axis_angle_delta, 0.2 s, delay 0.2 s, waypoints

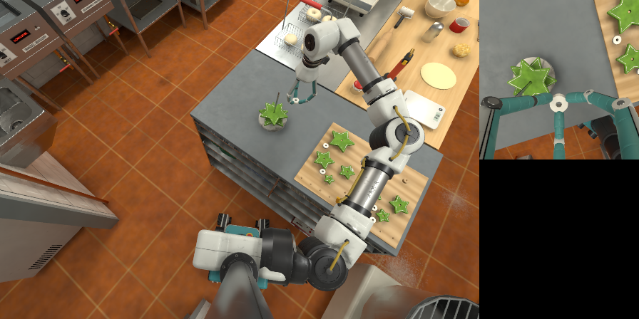R 634 -156 263, -1 0 -100, -98 -19 1, 22, tips 0 -17 199, 15 9 199, -15 9 199. Base. Camera 45 -1 1025, 36 5 -93, 14 -99 0

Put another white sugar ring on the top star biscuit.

position: 5.5 6.8 -1.0; rotation: 0.18 -0.98 -0.01 0.8; gripper: 0.7; thumb: 0.0 0.5 -0.1; index: -0.7 -0.4 -0.3; middle: 0.8 -0.5 -0.3
base: 0.0 0.0 0.0
